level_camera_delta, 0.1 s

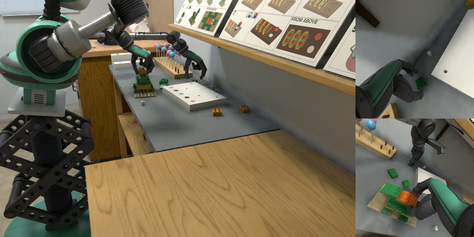R -167 345 1330, -1 100 8, 98 0 18, 30, tips 16 22 124, 24 66 126, 6 67 124, -10 43 56, -22 42 51. L 81 403 1442, 0 100 -1, -100 0 5, 52, tips 15 -13 125, 24 -81 126, 6 -80 126, -10 -40 66, -21 -39 59. Base. Camera 1267, -1 40 91, 100 1 0

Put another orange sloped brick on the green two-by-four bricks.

R498500501495498499505t500496500i500506500m500506500r500500501l500500501 L500500500500500500501t500500500i500500500m500499500r500500499l500500500 B500500500
